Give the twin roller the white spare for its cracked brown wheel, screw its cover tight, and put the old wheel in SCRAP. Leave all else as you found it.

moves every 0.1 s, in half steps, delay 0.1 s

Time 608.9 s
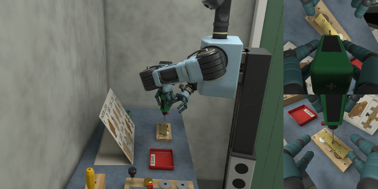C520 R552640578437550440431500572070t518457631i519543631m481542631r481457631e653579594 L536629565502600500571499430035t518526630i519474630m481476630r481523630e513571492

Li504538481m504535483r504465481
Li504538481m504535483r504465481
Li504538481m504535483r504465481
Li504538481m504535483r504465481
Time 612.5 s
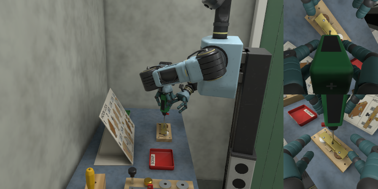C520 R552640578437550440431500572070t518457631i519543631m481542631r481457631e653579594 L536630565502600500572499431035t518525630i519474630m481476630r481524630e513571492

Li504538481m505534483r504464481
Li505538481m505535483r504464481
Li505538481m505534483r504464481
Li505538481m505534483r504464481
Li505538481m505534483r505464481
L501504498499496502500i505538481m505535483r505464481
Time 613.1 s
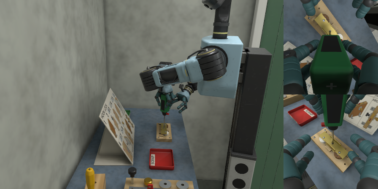C520 R552640578437550440431500572070t518457631i519543631m481542631r481457631e653579594 L536630565502600500572499430035t518525630i519474630m481476630r481524630e513571492

L501500498499490502500i505538481m505535483r505464481
L501500498500490500500i505538481m505535483r505464481
Li505538481m505535483r505464481
Li505538481m505535483r505464481
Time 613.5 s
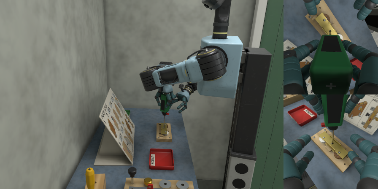C520 R552641578437550440431500572070t518457631i519543631m481542631r481457631e653579594 L536630565502600500575499434035t518526630i519474630m481476630r481523630e513571492

L501500496i505538481m505535483r505464481
Li505538481m505535483r505464481
L501498496i505538481m505535483r505464481
L501486498i505538481m505535483r505464481
L501474498i505538481m505535483r505464481
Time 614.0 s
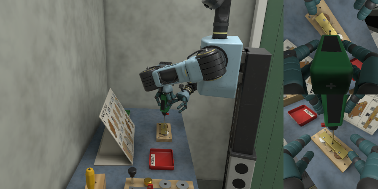C520 R552640578437550440431500572070t518457631i519543631m481542631r481457631e653579594 L536630565502600500575499434035t518526630i519474630m481476630r481523630e513571491

L501474498i505538481m505535483r505464481
Li505538481m505535483r505464481
Li505538481m505535483r505464481
Li505538481m505535483r505464481
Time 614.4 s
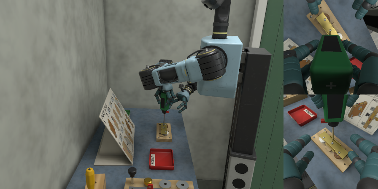C520 R552640578437550440431500572070t518457631i519543631m481542631r481457631e653579594 L536627565502600500575499434035t518526630i519474630m481476630r481523630e512570492

Li505538481m505535483r505464481
R497500495 Li505538481m505535483r505464481
R475512478500494500500 Li505538481m505535483r505464481
R447524460500488500500 Li505538481m505535483r505464481
R432524445500488500500 Li505538481m505535483r505464481
R433516443500492500500 Li505538481m505535483r505464481
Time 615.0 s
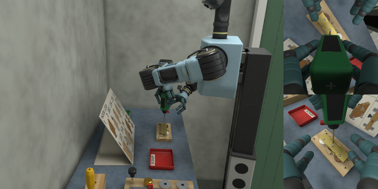C520 R548642575439550438429500570070t518457631i519543631m481542631r481457631e649582597 L536627565502600500575499434035t518526630i519474630m481476630r481523630e512570492

R450508463 Li505538481m505535483r505464481
R466502486 L503496497i505538481m505535483r505464481
R477498506 Li505538481m505535483r505464481
R482498513 Li505538481m505535483r505464481
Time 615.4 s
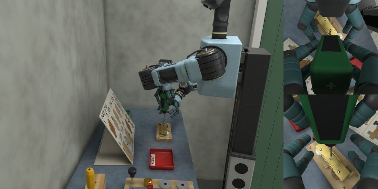C520 R538645569441550436426500568070t518457631i519543631m481542631r481457631e641588601 L536627565502600500575499434035t518526630i519474630m481476630r481523630e512570492

R488498511 Li505538481m505535483r505464481
R496498507t500503501 L503498497498500499500i505538481m505535483r505464481
R521498508 Li505538481m505535483r505464481
R546498520 Li505538481m505535483r505464481
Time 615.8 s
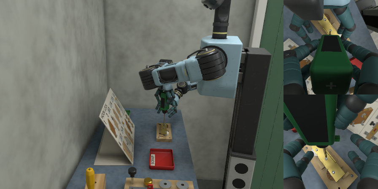C520 R535645571441550436426500568071t518456631i519543631m481542631r481457631e639589602 L536627565501600500575499434035t518526630i519474630m481476630r481523630e512570492

R568488540 L501496496i505538481m505535483r505464481
R577480557 Li505538481m505535483r505464481
R560480546 Li505538481m505535483r505464481
R532488526 Li505538481m505535483r505464481
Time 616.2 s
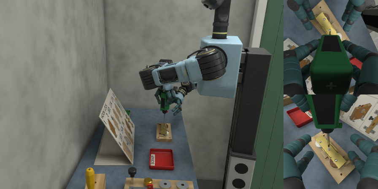C520 R545643577441550436427500568069t518457632i519543631m481542631r481457631e646583600 L536627565502600499575498434035t518526630i519474630m481476630r481523630e512570492

Li505538481m505535483r505464481
Li505538481m505535483r505464481
Li505538481m505535483r505464481
Li505538481m505535483r505464481
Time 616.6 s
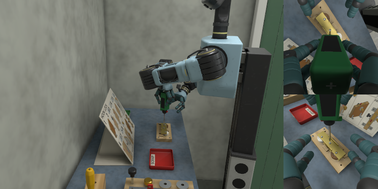C520 R549642581441550436427500568069t518457632i519543631m481542631r481457631e648581599 L536627565502600499575498434035t518526630i519474630m481476630r481523630e512570492

L504500499i505538481m505535483r505464481
L504506499i505538481m505535483r505464481
L502510499i505538481m505535483r505464481
L501510498i505538481m505535483r505464481
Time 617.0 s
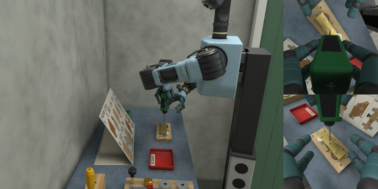C520 R549642581441550436427500568069t518457632i519543631m481542631r481457631e648581599 L536627565502600499575498434035t518526630i519474630m481476630r481523630e513570492

L501510496i505538481m505535483r505464481
L503510497i505538481m505535483r505464481
L503510497i505538480m505535482r505464481
L503508497i505538480m505535482r505464481
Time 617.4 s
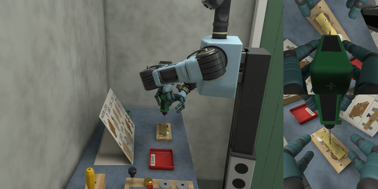C520 R549642581441550436427500568069t518457632i519543631m481542631r481457631e648581599 L536630565502600499575498434035t518526630i519474630m481476630r481523630e513571492

L501510496i505538481m505535483r505464481
Li505538481m505535483r505464481
L499508498i505538481m505535483r505464481
Li505538481m505535483r505465482
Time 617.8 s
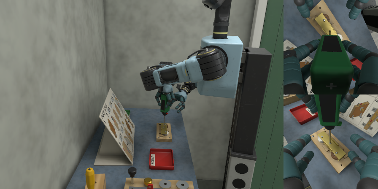C520 R549642581441550436427500568069t518457632i519543631m481542631r481457631e648581599 L536630565502600500575499434035t518526630i519474630m481476630r481523630e513571492

Li505538481m505535483r505465482
L501506498i505538481m505535483r505465482
Li505537481m505536483r505465482
Li505537481m505536482r505465482
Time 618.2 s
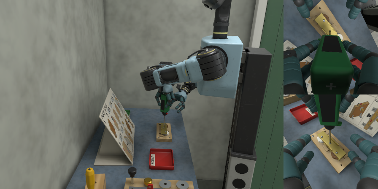C520 R549642581441550436427500568069t518457632i519543631m481542631r481457631e648581599 L536630565502600500574499433035t517526630i519475630m481475630r481523630e513571492

Li505537481m505536482r505465482
Li505537481m505536483r505465482
Li505537481m505536482r505465481
Li505537481m505535482r505465481
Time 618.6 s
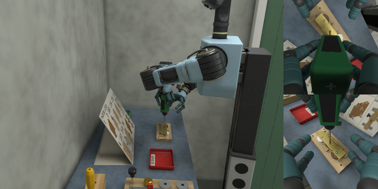C520 R549642581441550436427500568069t518457632i519543631m481542631r481457631e648581599 L536630566502600500574498433035t517526630i519475630m481475630r481523630e513571492

Li505537482m505535483r505465482
Li505537481m505535483r505465482
L499508496i505537481m505535483r505465481
Li505537481m505535483r505465481
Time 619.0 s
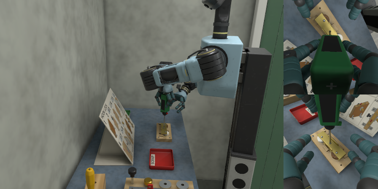C520 R549642581441550436427500568069t518457632i519543631m481542631r481457631e648581599 L536630566502600500575499434035t517526630i519475630m481476630r481523630e513571492

Li505537481m505535483r505465482
Li505537481m505535483r505465482
L501508498i505537481m505535483r505465482
Li505537481m505535483r505465482
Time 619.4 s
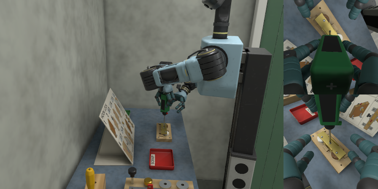C520 R549642581441550436427500568069t518457632i519543631m481542631r481457631e648581599 L536630565502600500575499434035t517526630i519475630m481476630r481523630e513571492

L499508498i505537481m505535483r505465482
L499508496i505537481m505535483r505465482
Li505537481m505535483r505465482
L501508496i505537481m505535483r505465482
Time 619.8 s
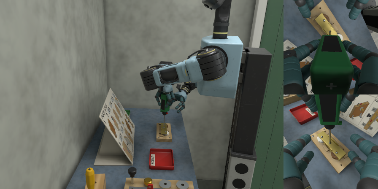C520 R549642581441550436427500568069t518457632i519543631m481542631r481457631e648581599 L536630566502600500575499434035t517526630i519475630m481476630r481523630e513571492

Li505537481m505535483r505465482
Li505537481m505535483r505465482
L499508496i505537481m505535483r505465482
Li505537481m505535483r505465482
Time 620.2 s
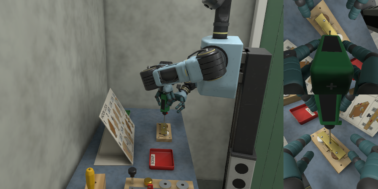C520 R549642581441550436427500568069t518457632i519543631m481542631r481457631e648581599 L536630565502600500575499434035t517526630i519475630m481476630r481523630e513571492

L499508498i505537481m505535483r505465482
Li505537481m505535483r505465482
Li505537481m505535483r505465482
L501508496i505537481m505535483r505465482
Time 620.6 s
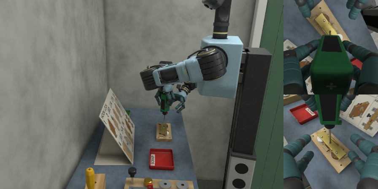C520 R549642581441550436427500568069t518457632i519543631m481542631r481457631e648581599 L536629566502600500575499434035t517526630i519475630m481476630r481523630e513571492

Li505537481m505535483r505465482
Li505537481m505535483r505465482
Li505537481m505535483r505465482
Li505537481m505535483r505465482
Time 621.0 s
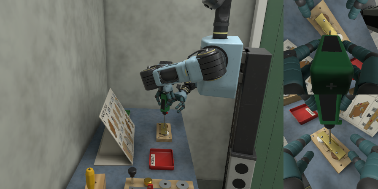C520 R549642581441550436427500568069t518457632i519543631m481542631r481457631e648581599 L536629565502600500575499434035t517526630i519475630m481476630r481524630e513571492

Li505537481m505535483r505465482
Li505537481m505535483r505465482
Li505537481m505535483r505465482
Li505537481m505535483r505465482
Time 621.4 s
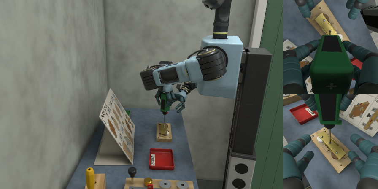C520 R549642581441550436427500568069t518457632i519543631m481542631r481457631e648581599 L536629565502600500575499434035t517526630i519475630m481476630r481524630e513571492

Li505537481m505535483r505465482
Li505537481m505535483r505465482
Li505537481m505535483r505465482
Li505537481m505535483r505465482
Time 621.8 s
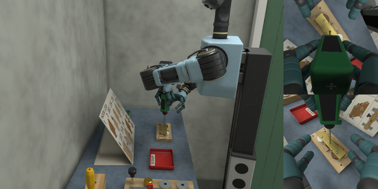C520 R549642581441550436427500568069t518457632i519543631m481542631r481457631e648581599 L536629565502600500575499434035t517526630i519475630m481476630r481524630e513571492

Li505537481m505535483r505465482
Li505537481m505535483r505465482
Li505537481m505535483r505465482
Li505537481m505535483r505465482
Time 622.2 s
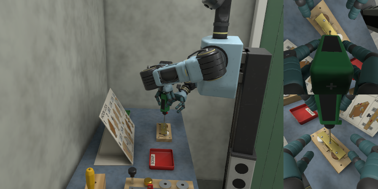C520 R549642581441550436427500568069t518457632i519543631m481542631r481457631e648581599 L536629565502600500575499434035t517526630i519475630m481476630r481524630e513571492

Li505537481m505535483r505465482
Li505537481m505535483r505465482
Li505537481m505535483r505465482
Li505537481m505535483r505465482
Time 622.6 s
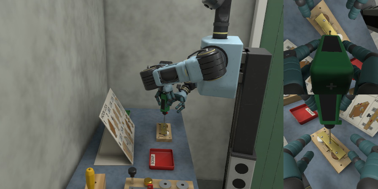C520 R549642581441550436427500568069t518457632i519543631m481542631r481457631e648581599 L536629565502600500575499434035t517526630i519475630m481476630r481524630e513571492

Li505537481m505535483r505465482
Li505537481m505535483r505465482
Li505537481m505535483r505465482
Rt500503499i500496500m500496500r500503500 Li505537481m505535483r505465482
